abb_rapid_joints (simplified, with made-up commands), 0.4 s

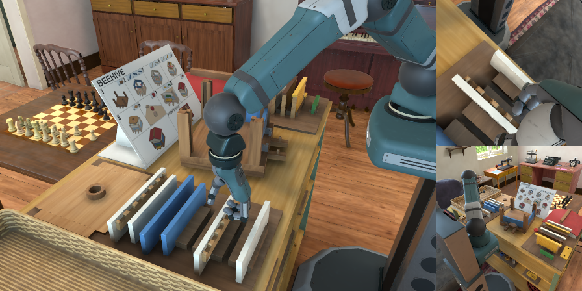R joints -54 47 78 57 -127, 434 455 112, 59 -1 -81, -81 -4 -59, 18, tips 15 39 124, 23 71 96, 5 74 100. Torso joints 634. Base. Camera 192 964 611, 35 -77 -53, -91 -42 0
MoveAbsJ [-54.1,47.4,77.7,56.9,-127.3], v10, fine, tool0;
g_MoveTo 18.2;
Set_thumb [15.2,39.4,124.0];
Set_index [23.1,71.3,95.6];
Set_middle [4.7,73.9,100.3];
Set_torso [634.1];
Set_base [0.0,0.0,0.0];

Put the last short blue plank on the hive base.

MoveAbsJ [-48.5,54.8,63.2,62.1,-133.5], v200, fine, tool0;
g_MoveTo 18.1;
Set_thumb [15.6,39.4,124.0];
Set_index [23.1,71.3,95.5];
Set_middle [4.7,74.0,100.2];
Set_base [0.1,0.0,0.0];
